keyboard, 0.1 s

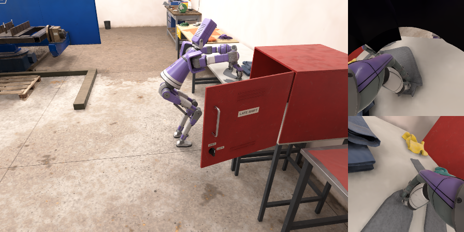R 668 922 2423, 0 100 0, 67 0 -74, 0, tips 15 44 122, 21 57 125, 4 56 124, -12 53 122. L 632 923 2705, 0 100 0, 28 0 96, 0, tips 16 -42 123, 21 -56 125, 4 -54 125, -12 -51 122. Base. Camera 1742, 0 50 87, 100 0 0

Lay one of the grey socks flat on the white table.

R> d1 s1 z6 thumb 0 -8 2 index 0 5 1 middle 0 4 1 ring 0 4 0 L> w1 z9 thumb 0 6 1 index 0 -4 0 middle 0 -3 0 ring 0 -2 -1
